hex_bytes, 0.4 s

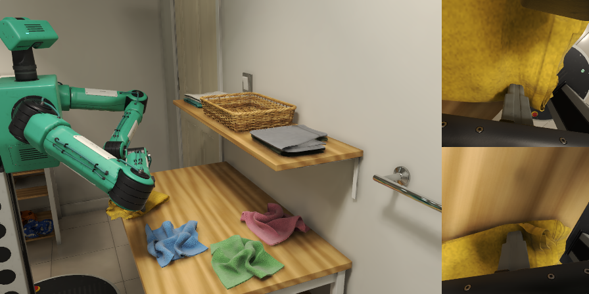R -318 660 1331, 1 100 0, -63 1 -78, 0. L -423 658 1414, -1 100 -1, -62 -1 -79, 0. Base. Camera 679, -1 30 95, 100 2 0

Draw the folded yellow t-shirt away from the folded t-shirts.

6A38827FC7F2804A2BFF76B47677FB80780CA3BFFF800800800
